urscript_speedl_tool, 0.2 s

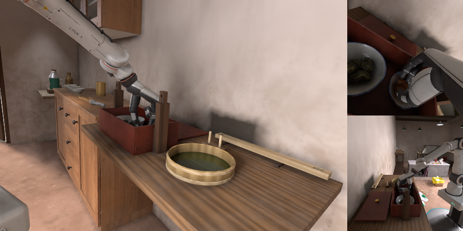R -103 233 805, 0 100 1, 85 0 53, 33, tips 21 39 176, 34 94 178, 9 94 178, -14 57 93, -30 56 85. Base. Camera 307, 2 22 98, 100 -8 0

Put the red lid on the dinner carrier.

speedl(in_tool([0.003, 0.004, -0.031, 0.00, 0.00, 0.00]), a=5)
rq_move(192)
set_thumb([0.000, 0.000, 0.000])
set_index([0.000, 0.000, 0.000])
set_middle([0.000, 0.000, 0.000])
set_ring([0.000, 0.000, 0.000])
set_little([0.000, 0.000, 0.000])
set_base([0.000, 0.000, 0.00])
